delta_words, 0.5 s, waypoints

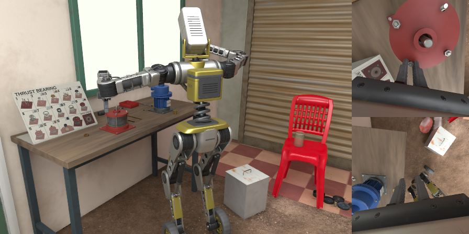R 186 329 2033, 0 100 0, 95 0 -30, 24. L -418 471 1601, 0 100 0, 39 0 -92, 12. Base. Camera 591, 0 31 95, 100 0 0

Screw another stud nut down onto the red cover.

R right 0 L right 0 cw 67 close 3 B500500500
